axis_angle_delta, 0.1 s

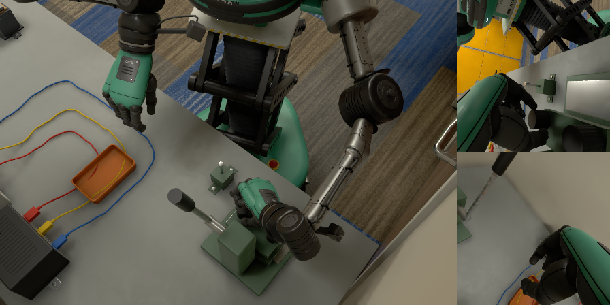R 488 -23 283, 0 0 -100, 100 0 0, 13, tips 15 27 124, 15 66 125, 6 43 75, -10 40 67, -21 39 60. L 533 188 108, 12 -47 -87, 91 40 -9, 19, tips 16 -23 124, 15 -71 126, 6 -43 74, -10 -40 66, -21 -39 59. Base. Camera 853 309 958, -45 -20 -87, -35 94 -4

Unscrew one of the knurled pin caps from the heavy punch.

right position: 0.0 0.0 0.0; gripper: 1.3; thumb: 0.0 0.0 0.0; index: 0.0 0.0 0.0; middle: 0.0 0.0 0.0; little: 0.0 0.0 0.0
left position: 0.0 -0.1 0.0; rotation: 0.00 0.03 1.00 0.5; gripper: 1.6; thumb: -0.1 -0.3 0.0; index: 0.0 0.5 0.0; middle: 0.0 0.0 0.0; ring: 0.0 0.0 0.0; little: 0.0 0.0 0.0
base: 0.0 0.0 0.0
